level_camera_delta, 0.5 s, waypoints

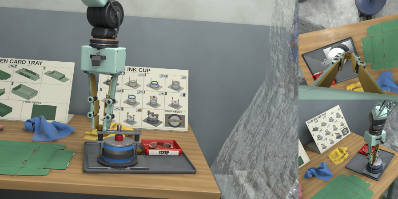R -134 307 1195, 1 100 0, -95 1 31, 25. Camera 451, 1 18 98, 100 -7 0

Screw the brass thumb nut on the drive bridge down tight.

R500500500501591500492
